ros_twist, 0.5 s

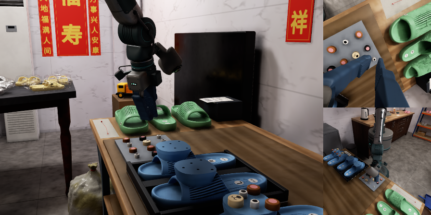R 353 630 98, 10 28 -95, 33 89 30, 17. Camera 489 -287 322, -11 97 -22, 99 11 0

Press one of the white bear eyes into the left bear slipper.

twist: {linear: {x: 0.040, y: 0.020, z: -0.062}, angular: {x: 0.09, y: -0.04, z: -0.10}}
gripper: {position: 0.017}
